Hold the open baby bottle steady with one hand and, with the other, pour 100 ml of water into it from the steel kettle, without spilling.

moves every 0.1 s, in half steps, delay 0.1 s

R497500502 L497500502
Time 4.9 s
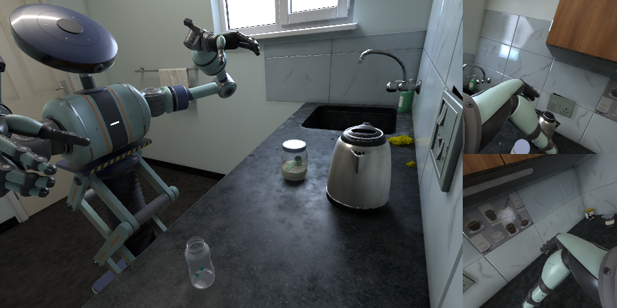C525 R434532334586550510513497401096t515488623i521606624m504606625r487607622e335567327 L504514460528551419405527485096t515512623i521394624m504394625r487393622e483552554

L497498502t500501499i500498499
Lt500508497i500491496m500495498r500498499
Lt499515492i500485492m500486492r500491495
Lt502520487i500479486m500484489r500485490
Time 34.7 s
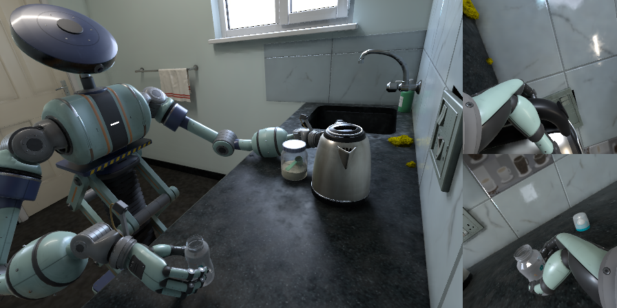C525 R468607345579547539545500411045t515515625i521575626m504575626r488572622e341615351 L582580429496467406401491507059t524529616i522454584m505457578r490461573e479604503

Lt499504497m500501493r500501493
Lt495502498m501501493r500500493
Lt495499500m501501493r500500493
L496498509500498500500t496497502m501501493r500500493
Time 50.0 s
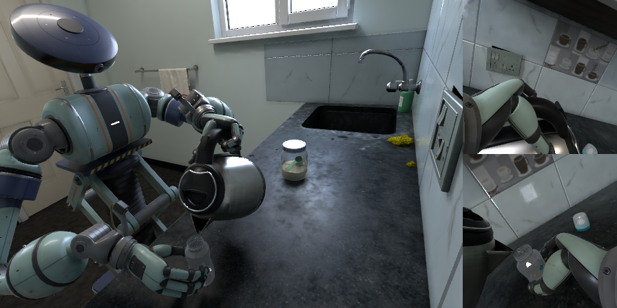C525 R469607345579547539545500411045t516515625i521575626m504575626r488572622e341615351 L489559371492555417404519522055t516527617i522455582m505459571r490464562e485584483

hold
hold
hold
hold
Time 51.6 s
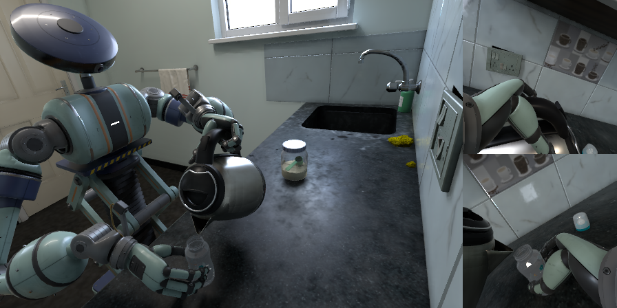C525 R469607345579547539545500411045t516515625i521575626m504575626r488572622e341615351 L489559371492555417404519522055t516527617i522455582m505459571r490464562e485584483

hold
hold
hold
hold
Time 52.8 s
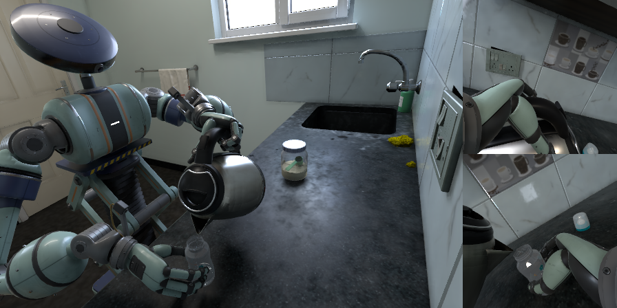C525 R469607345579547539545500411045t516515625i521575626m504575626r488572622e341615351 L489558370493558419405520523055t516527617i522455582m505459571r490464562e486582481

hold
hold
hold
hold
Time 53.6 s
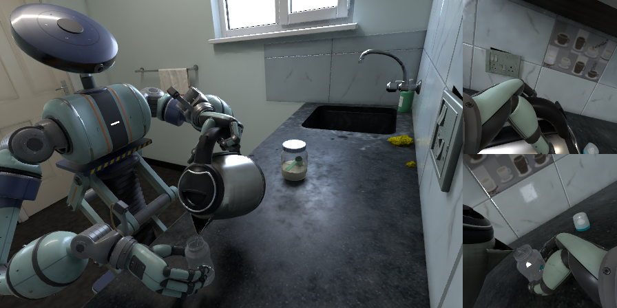C525 R469607345579547539545500411045t516515625i521575626m504575626r488572622e341615351 L489558370493558419405520523055t516527617i522455582m505459571r490464562e486582481

hold
hold
hold
hold
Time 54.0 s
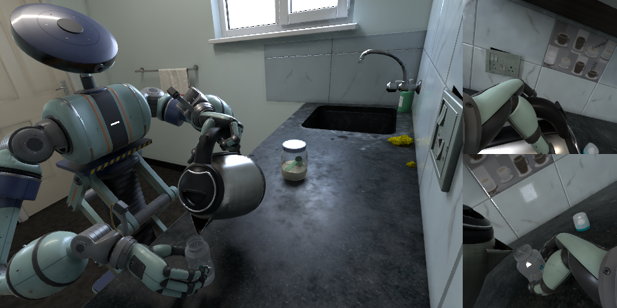C525 R469607345579547539545500411045t516515625i521575626m504575626r488572622e341615351 L489558370493558419405520523055t516527617i522455582m505459571r490464562e486582481

hold
hold
hold
hold
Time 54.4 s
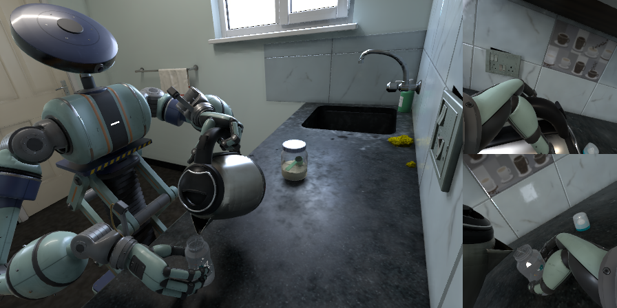C525 R469607345579547539545500411045t516515625i521575626m504575626r488572622e341615351 L489558370493558419405520523055t516527617i522455582m505459571r490464562e486582481

hold
hold
hold
hold
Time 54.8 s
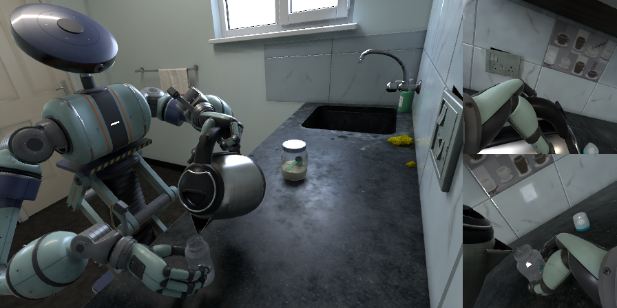C525 R469607345579547539545500411045t516515625i521575626m504575626r488572622e341615351 L489558370493558419405520523055t516527617i522455582m505459571r490464562e486582481

hold
hold
hold
hold
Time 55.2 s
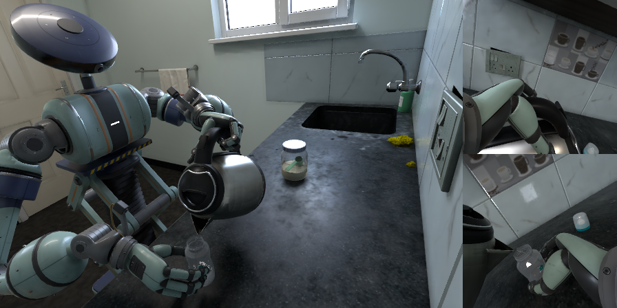C525 R469607345579547539545500411045t516515625i521575626m504575626r488572622e341615351 L489558370493558419405520523055t516527617i522455582m505459571r490464562e486582481

hold
hold
hold
hold
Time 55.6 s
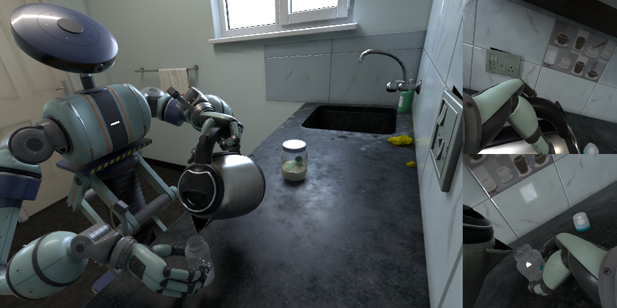C525 R469607345579547539545500411045t516515625i521575626m504575626r488572622e341615351 L489558370493558419405520523055t516527617i522455582m505459571r490464562e486582481

hold
hold
hold
hold
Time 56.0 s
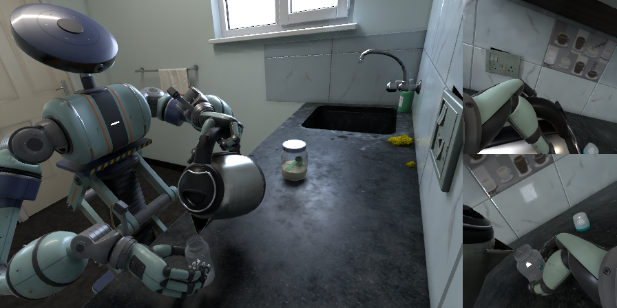C525 R469607345579547539545500411045t516515625i521575626m504575626r488572622e341615351 L489558370493558419405520523055t516527617i522455582m505459571r490464562e486582481

hold
hold
hold
hold
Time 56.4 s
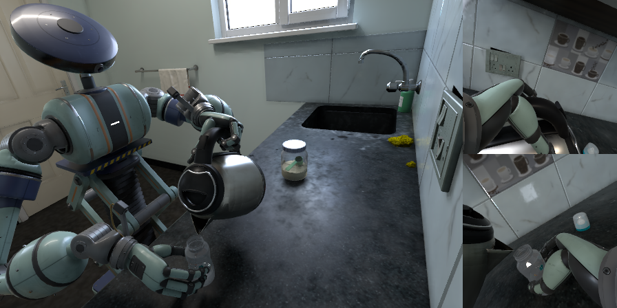C525 R469607345579547539545500411045t516515625i521575626m504575626r488572622e341615351 L489558370493558419405520523055t516527617i522455582m505459571r490464562e486582481

hold
hold
hold
hold
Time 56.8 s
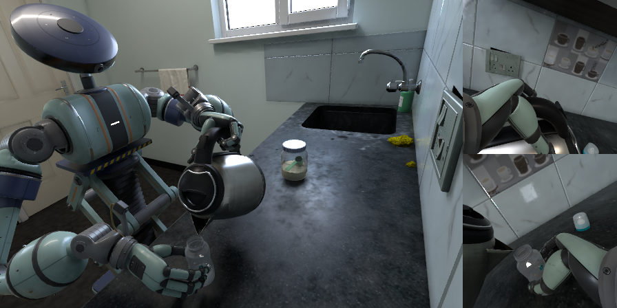C525 R469607345579547539545500411045t516515625i521575626m504575626r488572622e341615351 L489558370493558419405520523055t516527617i522455582m505459571r490464562e486582481

hold
hold
L495492503507500500500
hold
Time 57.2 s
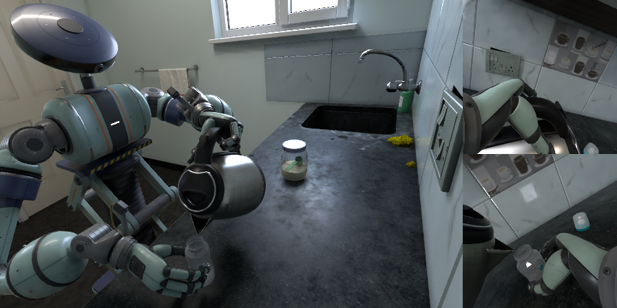C525 R469607345579547539545500411045t516515625i521575626m504575626r488572622e341615351 L489558370493558419405519523055t516527617i522455582m505459571r490464562e486582481

hold
hold
hold
hold
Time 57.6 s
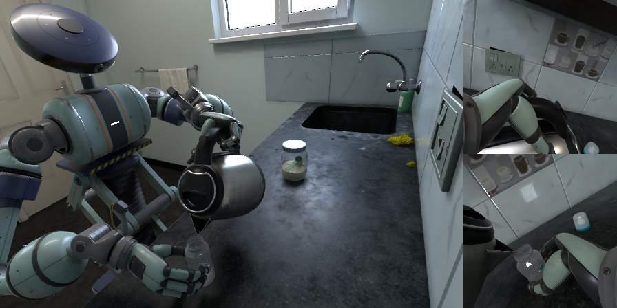C525 R469607345579547539545500411045t516515625i521575626m504575626r488572622e341615351 L489558370493559419405519523055t516527617i522455582m505459571r490464562e486582481

hold
hold
hold
hold
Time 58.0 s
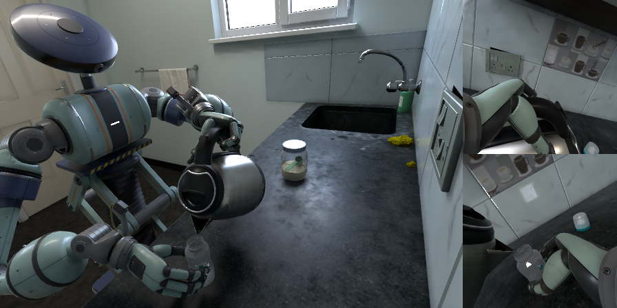C525 R469607345579547539545500411045t516515625i521575626m504575626r488572622e341615351 L489558370493559419405519523055t516527617i522455582m505459571r490464562e486582481

hold
hold
hold
hold
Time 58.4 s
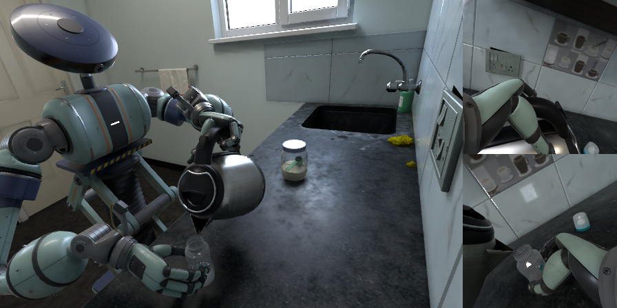C525 R469607345579547539545500411045t516515625i521575626m504575626r488572622e341615351 L489558370493559419405519523055t516527617i522455582m505459571r490464562e486582481

hold
hold
hold
hold
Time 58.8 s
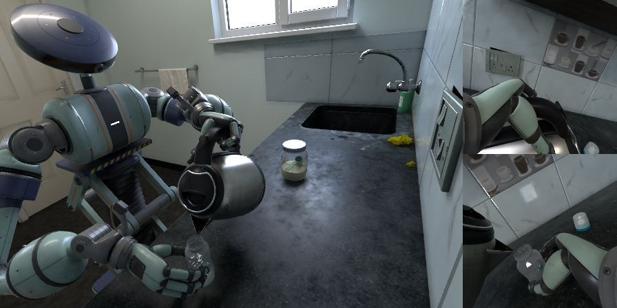C525 R469607345579547539545500411045t516515625i521575626m504575626r488572622e341615351 L489558370493559419405519523055t516527617i522455582m505459571r490464562e486582481

hold
hold
hold
hold
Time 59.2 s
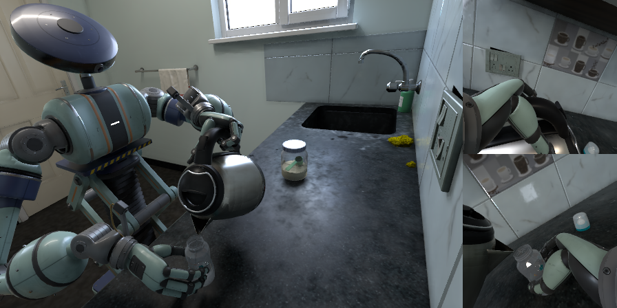C525 R469607345579547539545500411045t516515625i521575626m504575626r488572622e341615351 L489558370493559419405519523055t516527617i522455582m505459571r490464562e486582481

hold
hold
hold
hold
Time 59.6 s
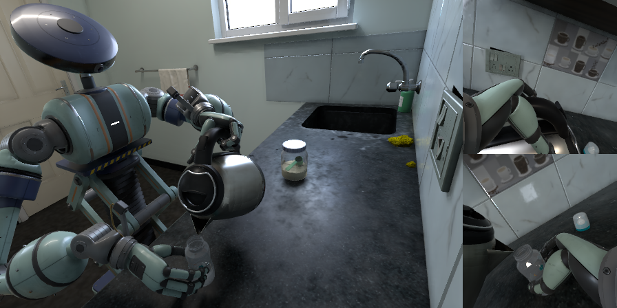C525 R469607345579547539545500411045t516515625i521575626m504575626r488572622e341615351 L489558370493559419405519523055t516527617i522455582m505459571r490464562e486582481

L499494510498500501500
L500498516493500504500e501522521
L505504525486498508500e498536532
L511502531479498512500e495548543
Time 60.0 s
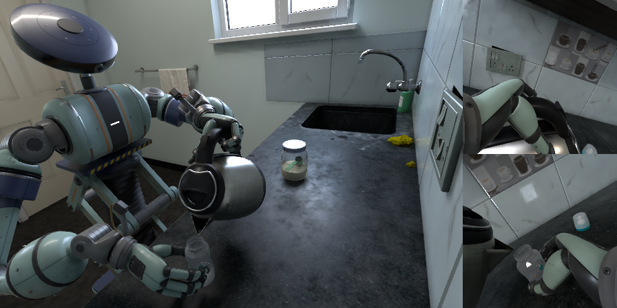C525 R469607345579547539545500411045t516515625i521575626m504575626r488572622e341615351 L490559372491552415404518521055t516527617i522455582m505459571r490464562e485587484

L515492540476498514500e495544547
L518476545473498514500e495538547
L520468549472498515500e493534544
L523468549473498516500e492534545
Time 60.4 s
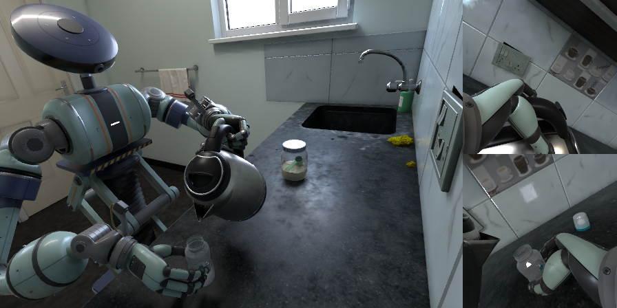C525 R469607345579547539545500411045t516515625i521575626m504575626r488572622e341615351 L494557380489534407402514517055t516527617i521455582m505459571r490464562e484594492

L534468549471498517500e492530545
L550472549470498516500e492528549
L572480543476498514500e496518544
L587490537481498511500e501506537
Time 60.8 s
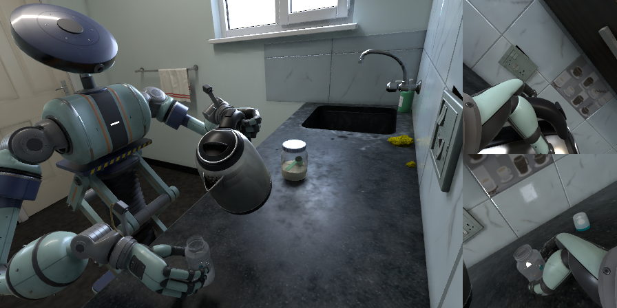C525 R469607345579547539545500411045t516515625i521575626m504575626r488572622e341615351 L503552390487511401401507513055t515527616i521455582m505459571r490464562e481601502

L596494531485498509500e506494534
L596498529486498508500e509488527
L596498524488498507500r500498497e514478520
L596500524488498507500r500498496e517472513
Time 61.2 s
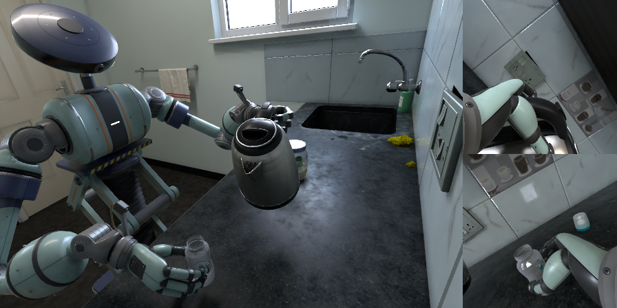C525 R469607345579547539545500411045t516515625i521575626m504575626r488572622e341615351 L525552396488499401401503512055t515527616i521455582m505459571r490464562e482601511

L594498525488498507500r500499495e519466512
L591498527489498509500r501499494e522458510
L588496534487498510500r501499493e524448513
L581494538485498509500t498499500r502499493e526438517
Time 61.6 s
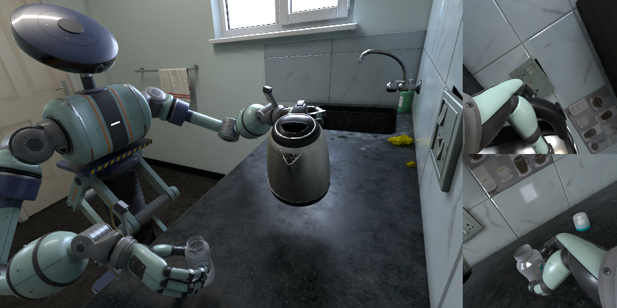C525 R469607345579547539545500411045t516515625i521575626m504575626r488572622e341615351 L547554402490491401401500510055t514527616i521455582m505459571r490464562e485594516

L559492537488498507500e524438516
L537490531491500508500e522438513
L526488524491500508500e521432508
L529490525491498508500e520416507
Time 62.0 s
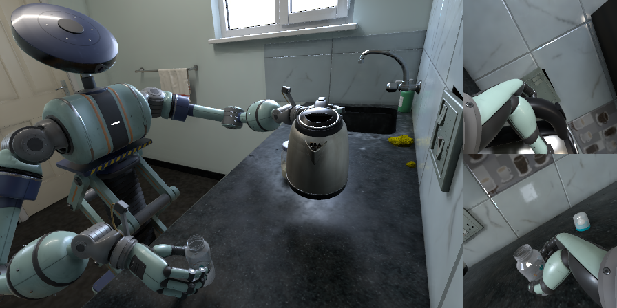C525 R469607345579547539545500411045t516515625i521575626m504575626r488572622e340615351 L561555409490484402401497510055t516527616i521455582m505459571r490464562e490582522

L538492533491496508500e521412499
L549490543489496509500
L550490545489498509500
L555498549486498508500
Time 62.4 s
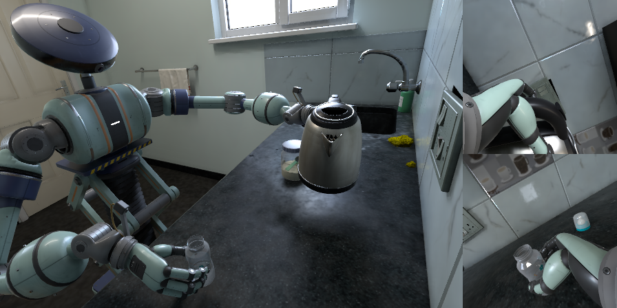C525 R469607345579547539545500411045t516515625i521575626m504575626r488572622e340615351 L575556418494477403401494508055t515527616i521455583m505459571r490464562e494563526

L556508548485498509500
L542530535489498509500
L521544520491498508500
L501554506
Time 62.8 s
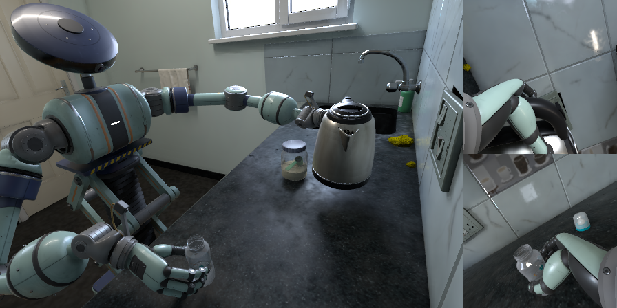C525 R469607345579547539545500411045t516515625i521575626m504575626r488572622e340615351 L585562426495472404401492507055t515527616i521455583m505459571r490464562e494561522

L492550502
L488540500
L487534501
L487524501
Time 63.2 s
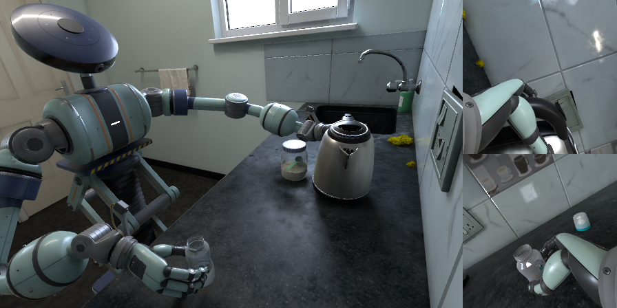C525 R469607345579547539545500411045t516515625i521575626m504575626r488572622e340615351 L586575427496470405401492507055t516527616i521455582m505459570r490464562e494569517

L487528498498500504500r500498497
L490524499r499498496
L491520496t493499500r499499495
Lr499499494
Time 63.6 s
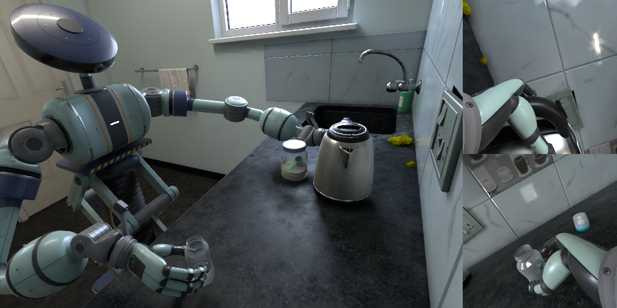C525 R468607345579547539545500411045t515515625i521575626m504575626r488572622e341615351 L586578427495468406401491508055t518527616i522455581m506459570r490463562e494571515

L488512496r499499493
Lt492499500r500499493
hold
hold
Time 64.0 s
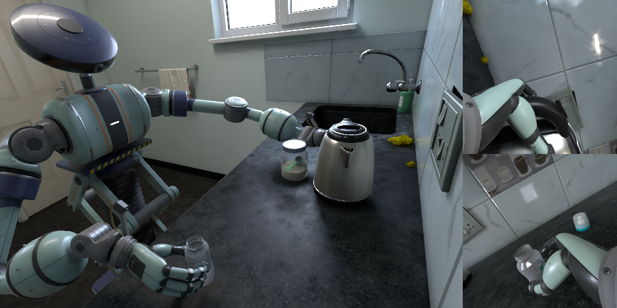C525 R468607345579547539545500411045t515515625i521575626m504575626r488572622e341615351 L586578427495467406401491508055t517527616i522455581m506459570r490464562e494571515

hold
hold
hold
hold
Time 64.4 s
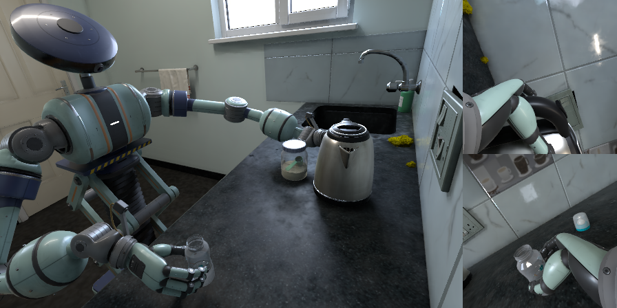C525 R468607345579547539545500411045t515515625i521575626m504575626r488572622e341615351 L586578427495467406401491508056t517527616i522455581m506459570r490464562e494571515

hold
hold
hold
hold
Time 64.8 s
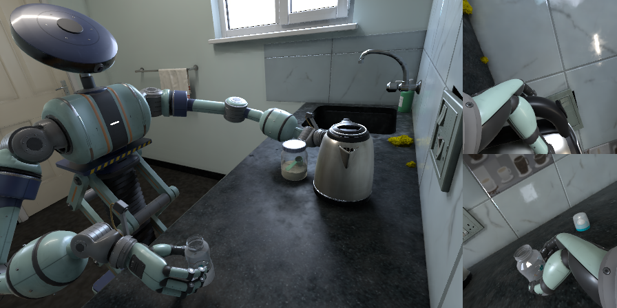C525 R468607345579547539545500411045t515515625i521575626m504575626r488572622e341615351 L586578427495467406401491508056t517527616i522455581m506459570r490464562e494571515

hold
hold
Lt503504498i500500504m500499507r500500506
Li500496507
